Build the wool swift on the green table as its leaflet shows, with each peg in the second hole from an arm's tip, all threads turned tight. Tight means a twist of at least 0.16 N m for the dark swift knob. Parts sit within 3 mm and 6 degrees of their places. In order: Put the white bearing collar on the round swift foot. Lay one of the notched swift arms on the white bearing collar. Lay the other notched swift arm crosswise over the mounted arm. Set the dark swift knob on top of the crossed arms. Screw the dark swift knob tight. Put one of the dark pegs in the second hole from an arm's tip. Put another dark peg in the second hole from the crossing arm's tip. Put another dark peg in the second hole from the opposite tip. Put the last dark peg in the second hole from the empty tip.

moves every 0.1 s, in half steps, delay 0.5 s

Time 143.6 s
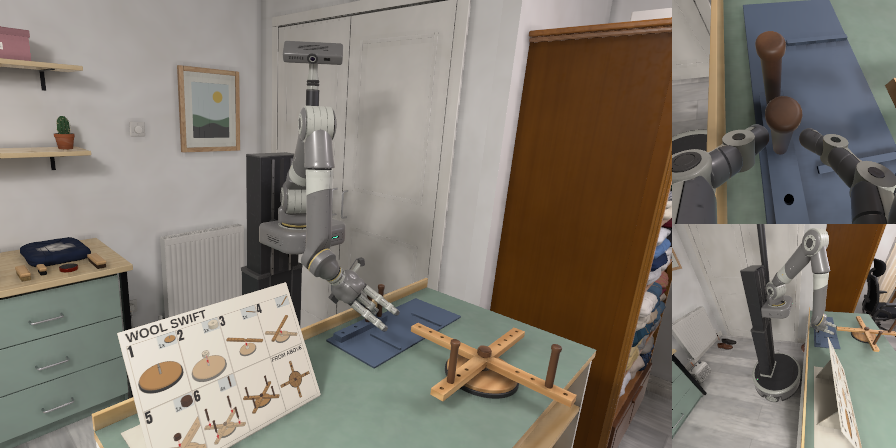C515 R532655579560570539555500416029t500473675i530624657m500526678r470622660e485510571

Rt500504500m500495500
Rm500495500
Rt500504500m500495500
Rt500502499i500501499m500495498r500499501
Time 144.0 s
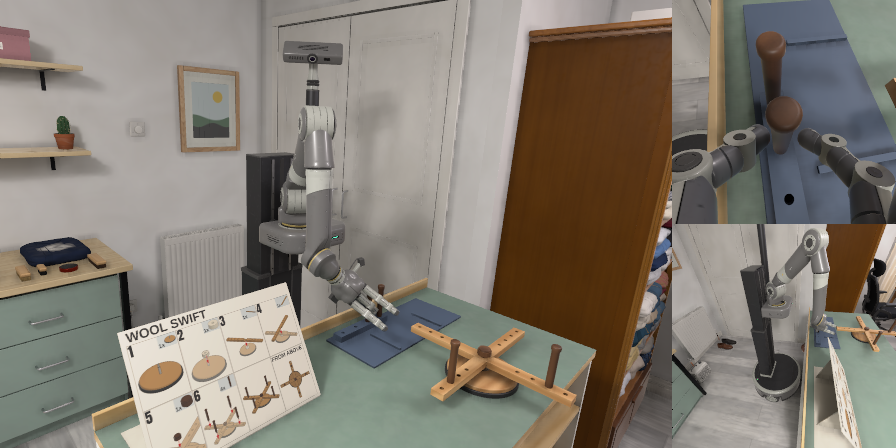C515 R532655578560570539555500416023t500475675i530623658m500522678r470625657e485510571

Rt500507497i500498501m500488495r500494505
Rt500511495i500494505m500481491r500493506
Rt500512495i500492506r500493506
R500488500t500513496i500493505m500481492r500492506
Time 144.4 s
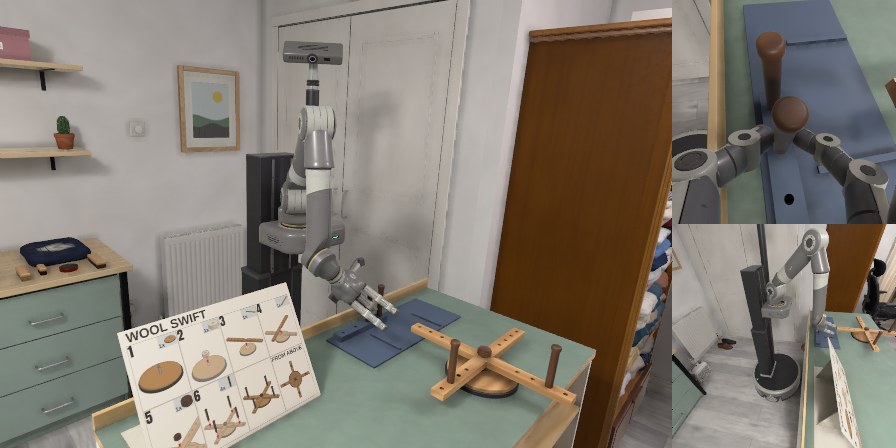C515 R532655578560570539555500416016t500478676i530623659m500518678r470625657e485510571

R500476500t500512496i500495503r500492506
R500466500i500499501r500492506
R504460499500502500500i500501499r500492505
R514456492500508500500r500492505
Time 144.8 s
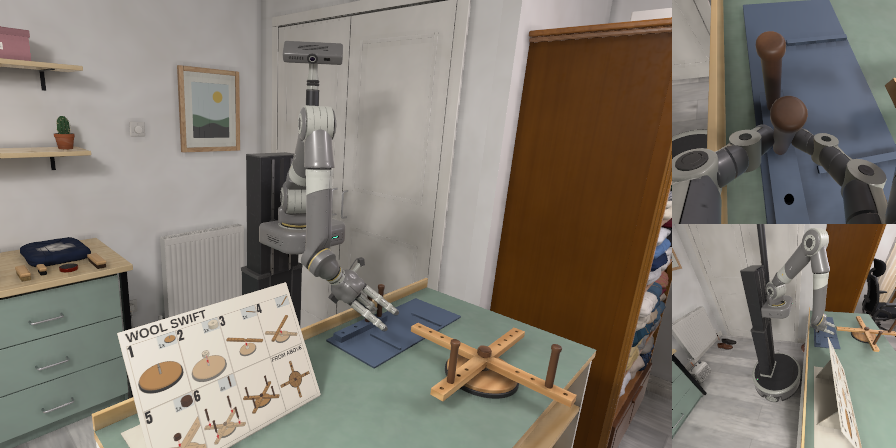C515 R532655578560570539555500416013t500480675i530616664m500516677r470619661e485510571

R529452485500514500500
R547450474500520500500r500494504
R562452463502528499500
R573466458502532499500
